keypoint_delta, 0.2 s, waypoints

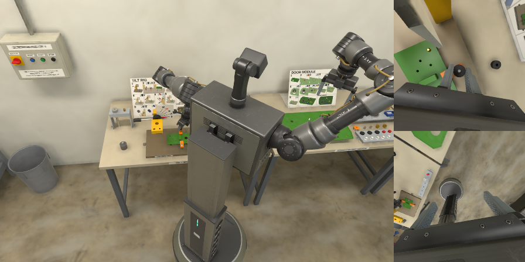R 630 689 908, 0 100 0, 78 0 -63, 110. L -82 1269 1284, -30 94 18, 51 -1 86, 27. Base. Camera 1341, 2 71 70, 100 -3 0

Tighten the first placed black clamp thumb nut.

R500500501 L491500489529501507510500535 B500500500
